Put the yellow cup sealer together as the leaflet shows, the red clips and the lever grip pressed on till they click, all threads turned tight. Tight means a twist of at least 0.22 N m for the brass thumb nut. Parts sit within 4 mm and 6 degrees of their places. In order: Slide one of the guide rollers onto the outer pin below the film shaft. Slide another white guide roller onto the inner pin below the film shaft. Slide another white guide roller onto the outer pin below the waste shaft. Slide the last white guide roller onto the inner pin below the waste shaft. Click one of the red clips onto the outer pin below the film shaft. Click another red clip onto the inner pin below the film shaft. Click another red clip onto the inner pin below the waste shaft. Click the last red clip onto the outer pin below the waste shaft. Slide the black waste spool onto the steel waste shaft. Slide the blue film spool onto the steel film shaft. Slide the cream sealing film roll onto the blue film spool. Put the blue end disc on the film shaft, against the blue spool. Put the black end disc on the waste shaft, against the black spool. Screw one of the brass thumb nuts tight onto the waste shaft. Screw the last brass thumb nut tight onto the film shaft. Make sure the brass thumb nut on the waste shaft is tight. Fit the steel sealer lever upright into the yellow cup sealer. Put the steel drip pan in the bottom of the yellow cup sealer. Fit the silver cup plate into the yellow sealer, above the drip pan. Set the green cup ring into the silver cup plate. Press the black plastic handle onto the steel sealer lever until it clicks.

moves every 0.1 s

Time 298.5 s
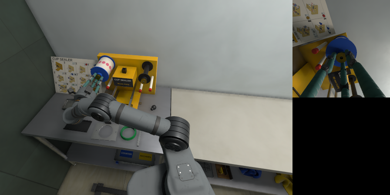C547 R426635412514500599457410506035e463602326 E485547

hold
hold
R501500500
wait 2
R501501500500500498510
R501501500499500494500
R501500500497500476500
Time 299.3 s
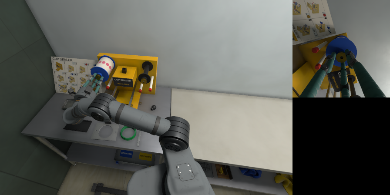C547 R426635412514501599453412507040e463602326 E485547

R500499500494499458500
R499500499493499451500
R499500499493500449500
R499500500493500449500
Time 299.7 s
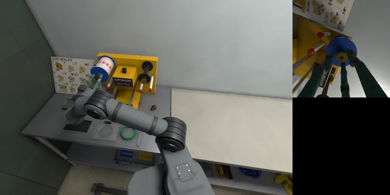C547 R426635412514500599408462513045e460598326 E485547

R500500500493500449500
R500500500493500449500
R500500500493500449500
R500500500493500449500
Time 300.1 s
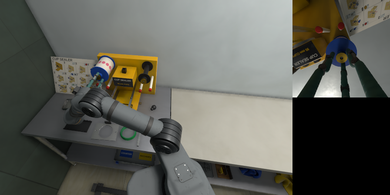C547 R426635412513500599409539512045e457595326 E485547

R500500500493500449500
R500500500493501449500
R500500500493501449500
R500500500492500449500
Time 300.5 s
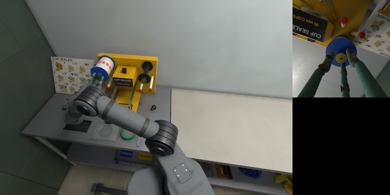C547 R426635412514500599462592505045e454593326 E485547

R500500500492500449500
R500500500493500449500
R500500500493500449500
R500500500493500449500
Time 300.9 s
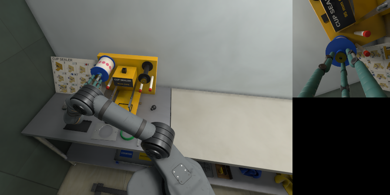C547 R426635412514501599538592494045e452590325 E485547

R500500500493500449500
R500500500493500448500
R500500499493500449500
R500500499493500449500
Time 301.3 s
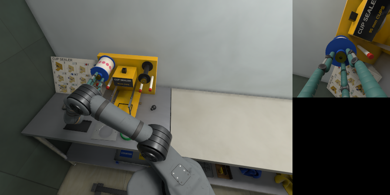C547 R426635412514501599591539487045e450589325 E485547

R500500500493500449500
R500500500493500449500
R500500500493500449500
R499500500493500449500
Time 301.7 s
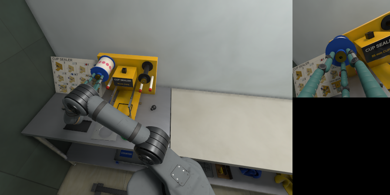C547 R426635412514501599592463487045e449589324 E485547

R500500500493500449500
R500500500493500449500
R500500500493500451479
R500500500495500468500
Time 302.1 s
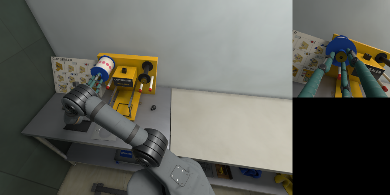C547 R426635412514500599541409494045e448588323 E485547

R500500500498500487500
hold
R501501500501500503500
R501501500503500522500
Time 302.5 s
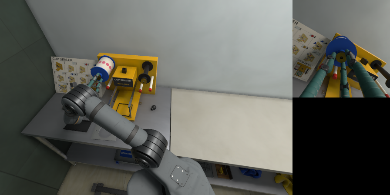C547 R426635412514500599531405496036e448588323 E485547

R501501500505500542500
R501501500507500551500
R501501500507500552500
R501501500507500552500
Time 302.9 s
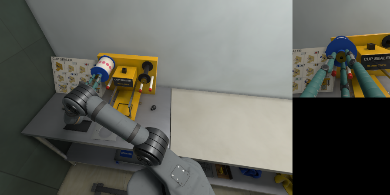C547 R426635412514500599584447488035e449589324 E485547

R501501500507500552500
R501502500507500553500
R501502500506500552500
R501502500506500553500
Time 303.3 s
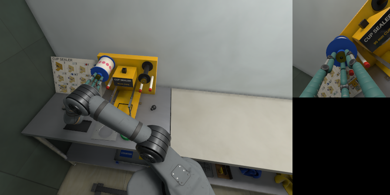C547 R426634412514500599596523486035e450590325 E485547

R501502500506500553500
R501502500506500552500
R501502500506500552500
R500502500506500553500
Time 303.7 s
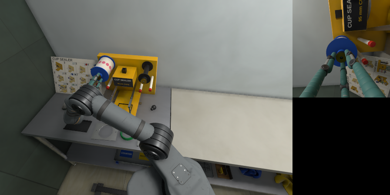C547 R426634412514500599552585493035e452591325 E485547

R500502500506499552500
R500502500506499552500
R500502500507499553500
R500502500507499552500
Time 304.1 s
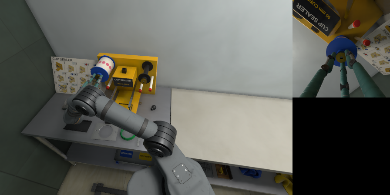C547 R426635412514500599476597504035e454592326 E485547

R500502500507499552500e504502501
R500501500507499552500
R500501500507499552500
R500501500507499552500
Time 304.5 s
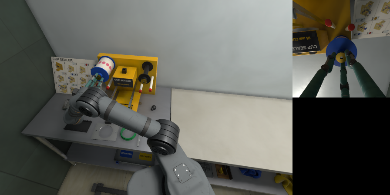C547 R426635412514500599415551512035e456595326 E485547

R500501500507499552500
R500501500507499552500
R500501500507500552500
R500500500508500552500
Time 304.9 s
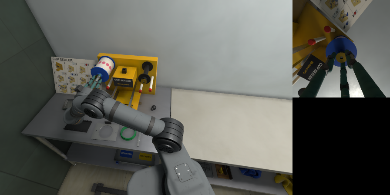C547 R426635412514500599404475514035e459598326 E485547

R500500500507500552500
R501500500507500552500
R501500500507500548500
R501500500504500530500
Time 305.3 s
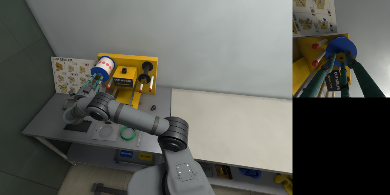C547 R426635412514500599448415508035e462602326 E485547

R501500500502500511500
hold
R501500500500500500500
R501500500500500500510
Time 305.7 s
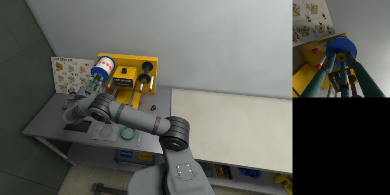C547 R426635412514500599457410506035e463603326 E485547

R501500500500500498500
R501500500499500493500
R500500500497500478500
R499500500494500462500
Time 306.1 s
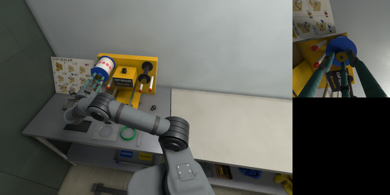C547 R426636412514500599444418508045e462602327 E485547

R499500500493500454500
R500500500493500452500
R500500500493499453500
R499500500493500453500
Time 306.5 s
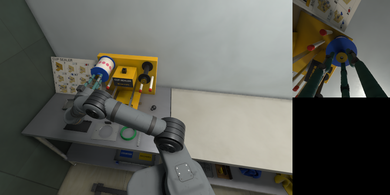C547 R426635412514500599404474513045e459598326 E485547

R500500500494500453500
R499500500494500456479
R500500500496500471500
R500500500498500488500
